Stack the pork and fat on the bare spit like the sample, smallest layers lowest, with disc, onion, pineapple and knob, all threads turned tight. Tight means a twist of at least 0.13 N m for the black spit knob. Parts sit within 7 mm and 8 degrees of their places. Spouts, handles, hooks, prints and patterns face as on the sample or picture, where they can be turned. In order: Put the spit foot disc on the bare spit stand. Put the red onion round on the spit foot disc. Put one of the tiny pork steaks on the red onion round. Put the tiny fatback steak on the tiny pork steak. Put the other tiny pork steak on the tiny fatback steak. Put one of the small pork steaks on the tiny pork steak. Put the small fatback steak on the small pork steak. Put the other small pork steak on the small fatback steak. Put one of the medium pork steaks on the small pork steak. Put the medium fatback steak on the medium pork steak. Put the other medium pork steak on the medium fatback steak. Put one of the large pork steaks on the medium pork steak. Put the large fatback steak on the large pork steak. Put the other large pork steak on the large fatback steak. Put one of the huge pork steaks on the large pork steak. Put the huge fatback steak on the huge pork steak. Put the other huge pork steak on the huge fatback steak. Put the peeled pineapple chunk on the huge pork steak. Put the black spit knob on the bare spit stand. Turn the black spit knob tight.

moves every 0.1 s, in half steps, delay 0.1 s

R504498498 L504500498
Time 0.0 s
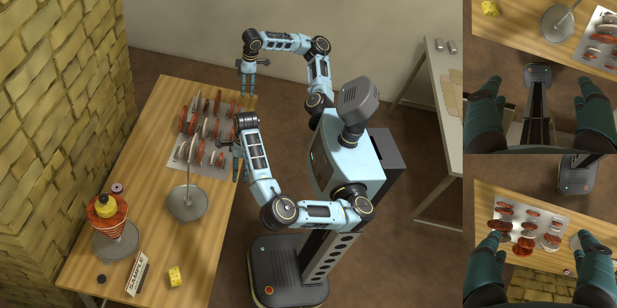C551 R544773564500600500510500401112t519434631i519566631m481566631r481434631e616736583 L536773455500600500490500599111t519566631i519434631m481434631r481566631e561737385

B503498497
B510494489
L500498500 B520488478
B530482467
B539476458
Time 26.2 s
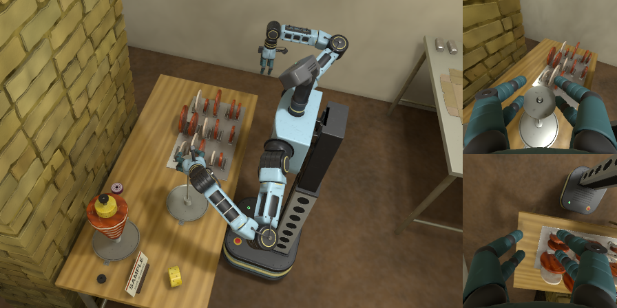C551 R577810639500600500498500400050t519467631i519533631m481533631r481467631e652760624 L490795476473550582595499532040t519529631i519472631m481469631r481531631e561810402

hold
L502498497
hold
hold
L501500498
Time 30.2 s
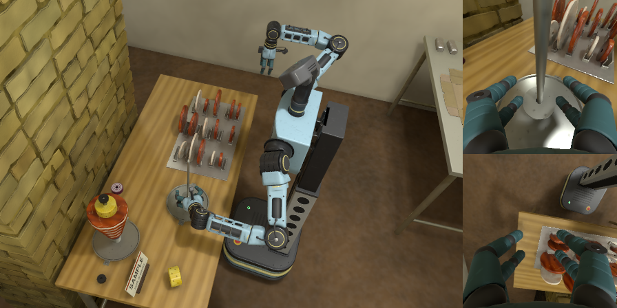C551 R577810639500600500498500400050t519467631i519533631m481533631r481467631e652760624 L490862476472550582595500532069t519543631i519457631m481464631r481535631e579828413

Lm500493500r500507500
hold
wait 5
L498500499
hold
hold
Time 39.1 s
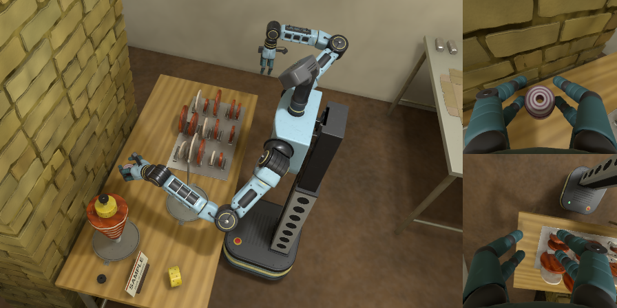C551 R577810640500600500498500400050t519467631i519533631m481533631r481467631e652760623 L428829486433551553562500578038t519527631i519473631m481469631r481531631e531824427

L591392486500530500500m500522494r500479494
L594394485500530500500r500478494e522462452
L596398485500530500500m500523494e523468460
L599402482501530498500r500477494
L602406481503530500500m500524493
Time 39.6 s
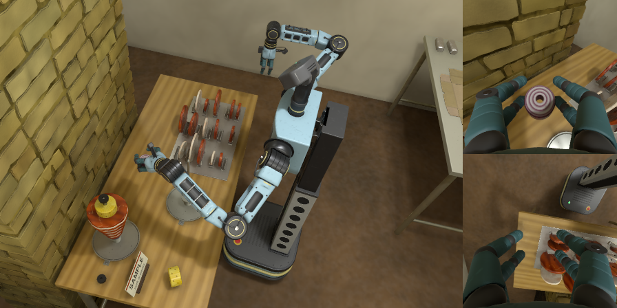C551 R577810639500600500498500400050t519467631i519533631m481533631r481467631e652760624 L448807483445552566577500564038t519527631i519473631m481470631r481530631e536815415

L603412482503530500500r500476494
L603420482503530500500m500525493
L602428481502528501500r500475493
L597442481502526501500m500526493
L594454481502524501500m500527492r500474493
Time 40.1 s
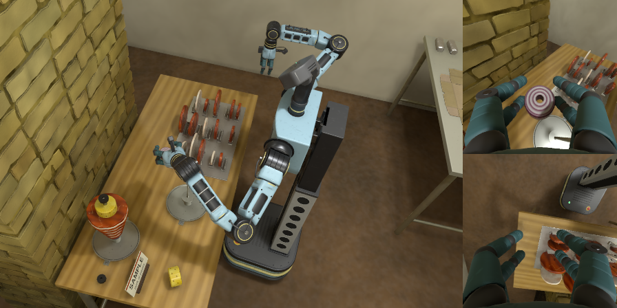C551 R577810639500600500498500400050t519467631i519533631m481533631r481467631e652760624 L472788479460550577589500546038t519527631i519473631m481470631r481530631e542813410

L586472482504522501500
L579484485504520501500m500527492r500473492
L565500487503516500500m500528492
L551508490500514500500m500528491
L532512493m500529491r500472491
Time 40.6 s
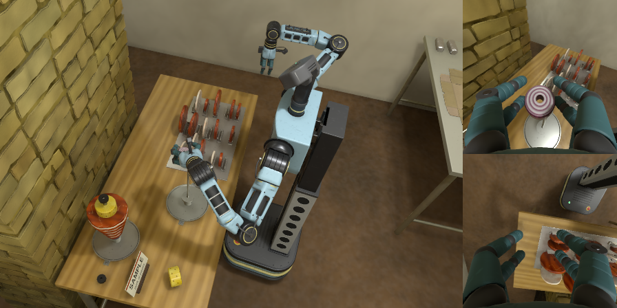C551 R577810639500600500498500400050t519467631i519533631m481533631r481467631e652760624 L487785476469548582594500535038t519527631i519473631m481470631r481530631e546818411

L517512497r500471491
L506508499501502498500
L503504500m500530490
Lr500470490
hold
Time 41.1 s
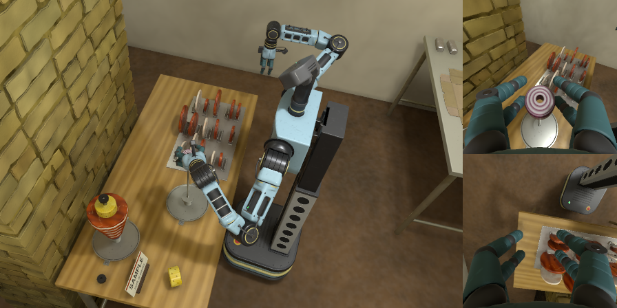C551 R577810639500600500498500400050t519467631i519533631m481533631r481467631e652760624 L489787476472548583595499532038t519527631i519473631m481470631r481530631e547821413

Lm500531490r500469490
Lm500531489
Lm500532489r500468489
L503502500500500503500
L503504500499500504500
L503510500m500533488r500467488
L503516500
L503526500
L503538500m500533488r500467488
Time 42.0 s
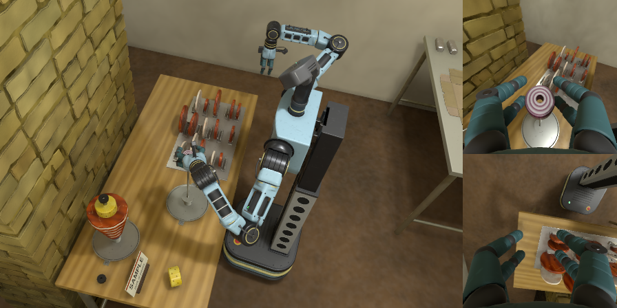C551 R577810639500600500498500400050t519467631i519533631m481533631r481467631e652760624 L490789476471548583595501532038t519527631i519473631m481471631r481529631e548823413

L503554500r500466487
L503574500m500534487
L501592498
L501610498r500466487
L503620500
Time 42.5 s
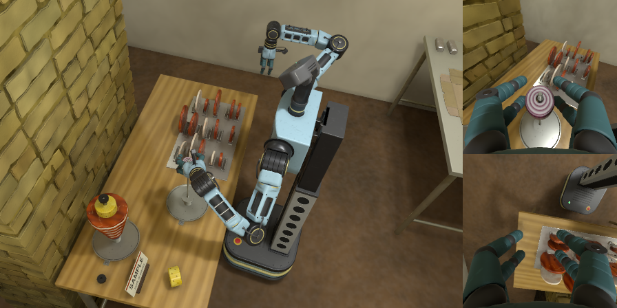C551 R577810639500600500498500400050t519467631i519533631m481533631r481467631e652760624 L490804476471548583595501532038t519527631i519473631m481471631r481529631e559833420

L503626500m500535486r500465486
L503628500
L501628498
L501628498e558524536
L501628498e549520535
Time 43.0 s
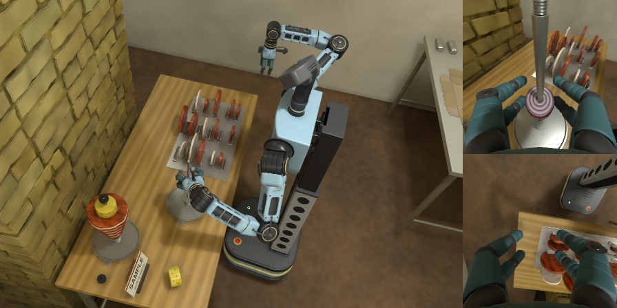C551 R577810639500600500498500400050t519467631i519533631m481533631r481467631e652760624 L490831476471547583595501532038t519527631i519473631m481471631r481528631e574841428

L503620500m500536485r500465485e540516531
L503610500e531510525
L501586498
L501562498r500465485
L501536498t500512500i500488500m500525490r500476491
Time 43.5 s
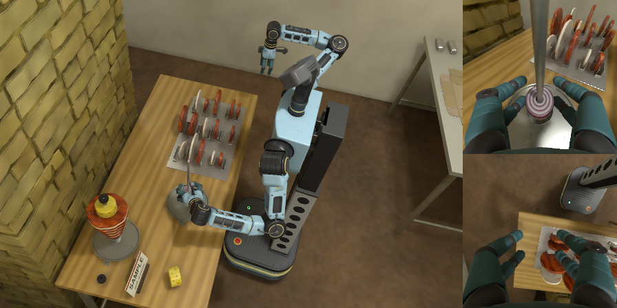C551 R577810640500600500498500400050t519467631i519533631m481533631r481467631e652760624 L490854476471548583595501532038t519527631i519473631m481471631r481528631e580843433

L501518498t500514500i500485500m500521492r500480493
Lt500512500m500519493r500483494
Lm500516495r500485495
Lm500514496r500486496
Li500499500m500512497r500488497
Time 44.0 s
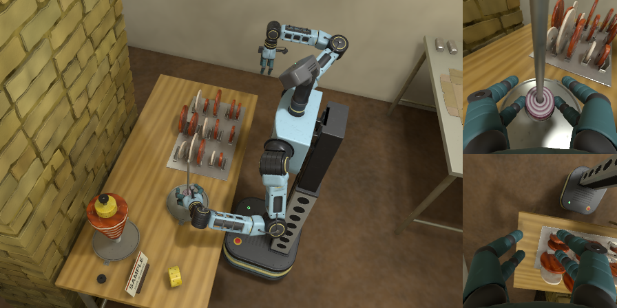C551 R577810640500600500498500400050t519467631i519533631m481533631r481467631e652760624 L490859476471548583595501532066t519541631i519459631m481471630r481529630e581843434

Lm500510497r500491497
Lm500507498r500493498
Lm500505499r500495499
Lm500503499r500496499
Lm500501500r500499500
Lm500499500r500501500
Lm500498500r500502501
Lm500496501r500504501
Lm500495501r500505501
Lm500492501r500507500
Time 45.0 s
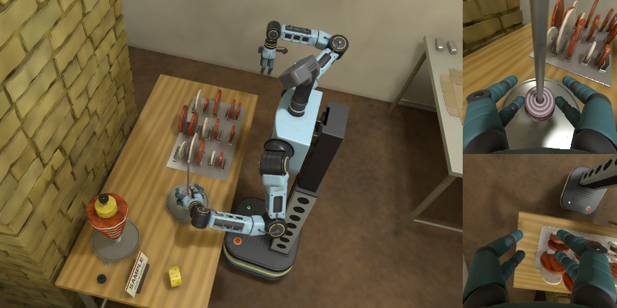C551 R577810640500600500498500400050t519467631i519533631m481533631r481467631e652760624 L490858476471548583595501532067t519542631i519458631m481466631r481534631e581843433

Lm500493500r500507500
hold
hold
hold
L504494491
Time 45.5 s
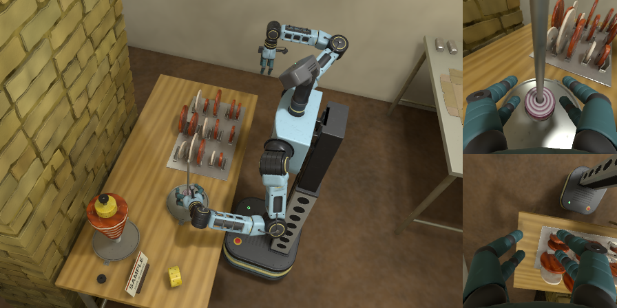C551 R577810640500600500498500400050t519467631i519533631m481533631r481467631e652760624 L490858476471548583595501532067t519542631i519458631m481459631r481541631e581843433

L507488480
L514478463
L519472449
L522464437
L523460433503500500500
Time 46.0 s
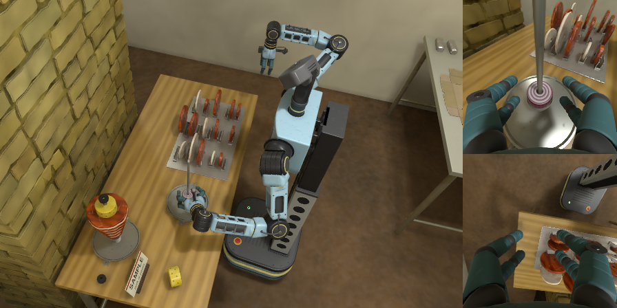C551 R577810640500600500498500400050t519467631i519533631m481533631r481467631e652760624 L492855469471548583595501532067t519542631i519458631m481459631r481541631e582842431

L522460435515494489500
L518460439532488476500
L512462445550484464500
L507462451563482456500t500494500i500506500m500506500r500494500
L501462457572482450500t500488500i500512500m500512500r500488500e487512515
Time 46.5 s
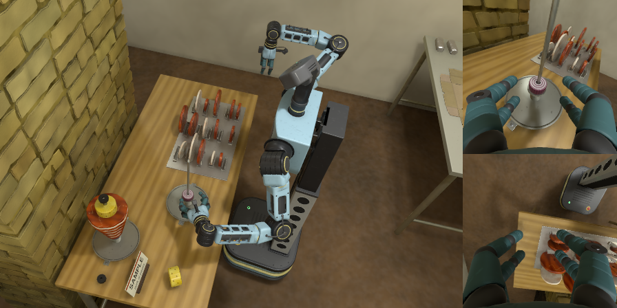C551 R577810639500600500498500400050t519467631i519533631m481533631r481467631e652760624 L496846456471535589591481537067t519542631i519458631m481459631r481541631e584840428

L498462462577482447500t500488500i500512500m500512500r500488500
L493464465578484445500t500488500i500512500m500512500r500488500
L489464470578486445500t500489500i500512500m500511500r500489500
L482466473578490445500t500496499i500505499m500505499r500494499
L477466477578492445500t500496500i500504500m500504500r500496500
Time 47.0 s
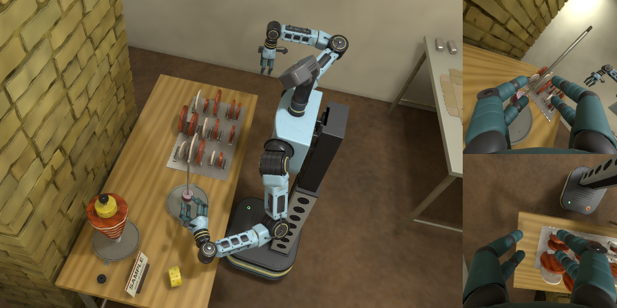C551 R577810639500600500498500400050t519467631i519533631m481533631r481467631e652760624 L495837449465494594568430521032t519523631i519475631m481475631r481525631e582842431

L472466480578494445500t500497499i500503499m500504499r500496499
L470468484578496442500t500493499i500509498m500509498r500491498
L466468486578498442500t500499500i500502500m500502500r500498500
L463468486578500442500t500496499i500506499m500506499r500494499
L459470488578502442500t500503501i500498501m500497501r500503501
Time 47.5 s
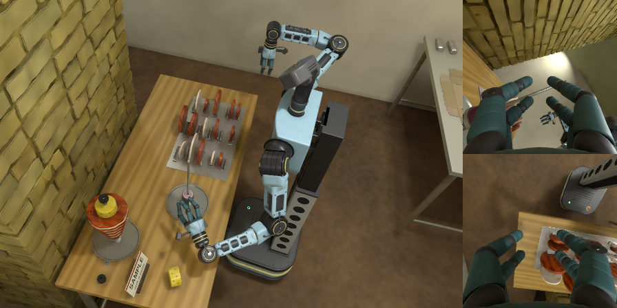C551 R577810639500600500498500400050t519467631i519533631m481533631r481467631e652760624 L488829444452460578532409474021t519519630i519481630m481482630r481518630e581845436

L457472492576504441500m500497501
L456474493576506441500t500503501
L455474495578508442500i500498501
L453476496578510442500
L455478498574510444500
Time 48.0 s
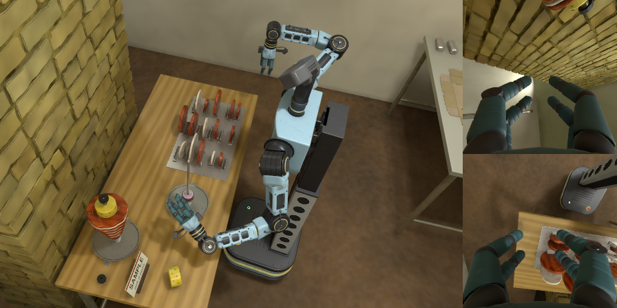C551 R577810639500600500498500400050t519467631i519533631m481533631r481467631e652760624 L477822442433447551490438422025t519521631i519479631m481479631r481521631e585846442

L470486498552506461500
hold
hold
hold
hold
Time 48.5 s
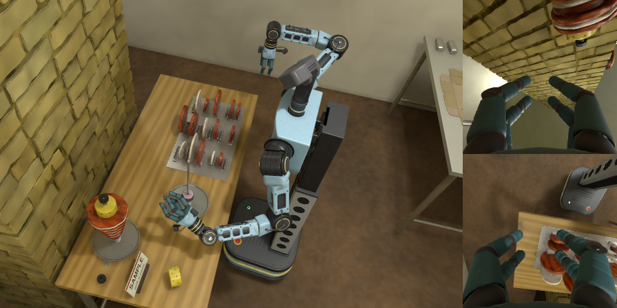C551 R577810640500600500498500400050t519467631i519533631m481533631r481467631e652760624 L472820441425448541479461411026t519521631i519479631m481479631r481521631e587846442

L484492501526504481500
L467486501553510464500
L457480502572512450500
L456480503580512446500
L459482506580512446500
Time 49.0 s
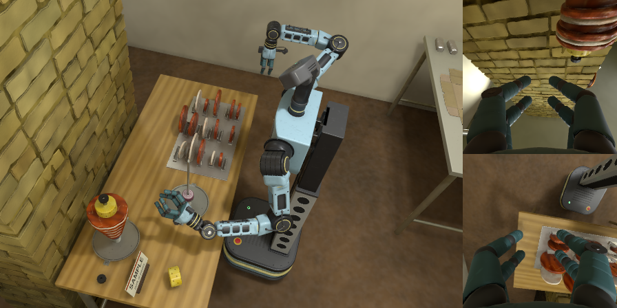C551 R577810640500600500498500400050t519467631i519533631m481533631r481467631e652760624 L467818441417454530469493405026t519521631i519479631m481479631r481521631e587845440

L463482508581512445500
L465484507580512446500
L469484510580510446500
L474486513580510446500
L477486515579508443500
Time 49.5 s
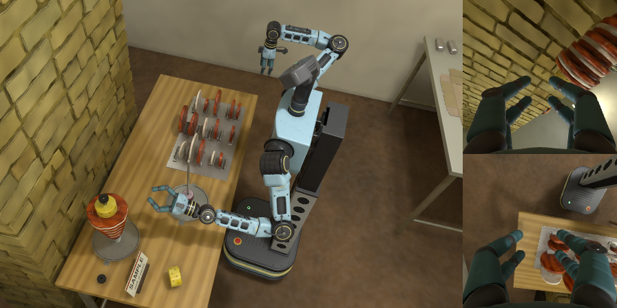C551 R577810639500600500498500400050t519467631i519533631m481533631r481467631e652760624 L458815443404477516473560425026t519521631i519479631m481479631r481521631e587839428

L481484516578508442500e464452433
L488484516576506441500e458454441
L494484518576504441500e457456447
L501484520576504438500e455456453
L506484519576502438500e453460462
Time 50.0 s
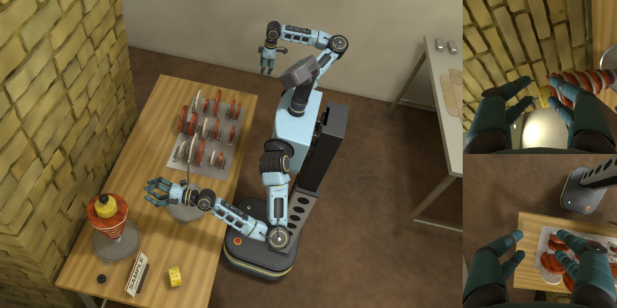C551 R577810639500600500498500400050t519467631i519533631m481533631r481467631e652760624 L455812447403513518509597479026t519521631i519479631m481479631r481521631e577827412

L512484521574502437500e455464470
L518484520573502439500e457470477
L523484519573502439500
L529484518574502437500
L533484519574500437500
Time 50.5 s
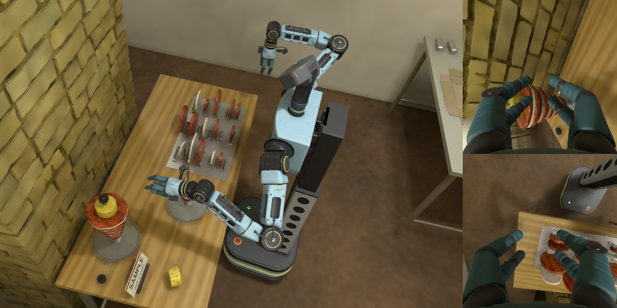C551 R577810639500600500498500400050t519467631i519533631m481533631r481467631e652760624 L458810451414540533549584526026t519521631i519479631m481479631r481521631e570822408

L534484517571500438500
L533486516570500439500
L532488513566500441500
L531490512563498446500
L527492510552498454500
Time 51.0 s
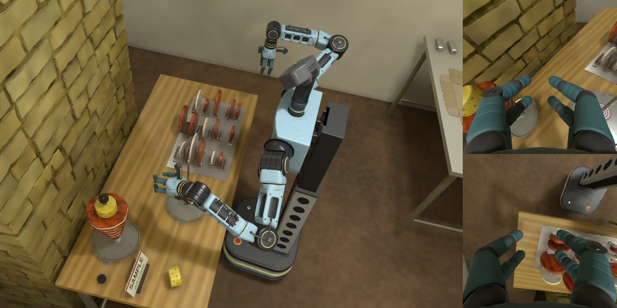C551 R577810639500600500498500400050t519467631i519533631m481533631r481467631e652760624 L466807455436551557576531557026t519521631i519479631m481479631r481521631e564820407

L521494508543498464500e497500500
L514496505526500477500
hold
hold
hold
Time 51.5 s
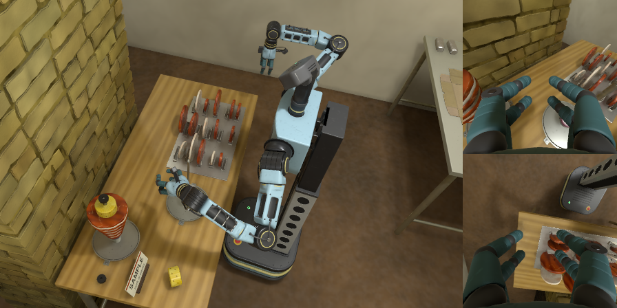C551 R577810639500600500498500400050t519467631i519533631m481533631r481467631e652760624 L470806457446548569578500562026t519521631i519479631m481479631r481521631e563821407

hold
R503492500e500492500 L501492498e502494501
R503480500e500480500 L501480498e502482501
R501464498e500462500 L503464500e502466501
R500450500e500452500 L503450500e500452500
R500436500e499446502 L503436500e497444498
